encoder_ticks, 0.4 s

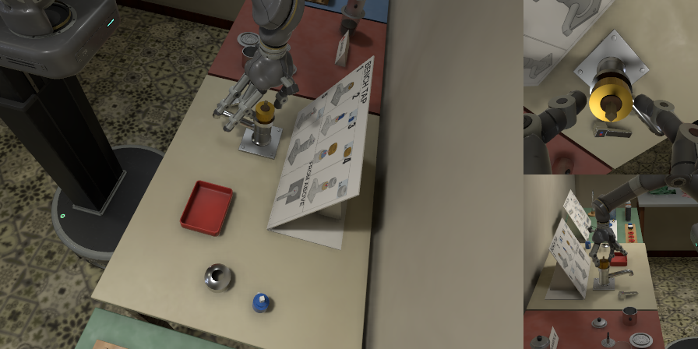R joints -47 53 -59 104 36 68 82, 602 36 141, 0 0 -100, -73 -69 0, 57, tips 0 -41 176, 30 124 157, 0 39 178, -30 122 160. Torso joints 856. Camera 695 -588 786, -7 54 -84, 97 24 8
1517,2649,1372,3229,2460,2817,2982,57,0,-41,176,30,124,157,0,39,178,-30,122,160,856

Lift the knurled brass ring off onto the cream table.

1491,2687,1326,3230,2495,2857,3167,35,0,-29,174,30,123,159,0,22,175,-30,123,158,856
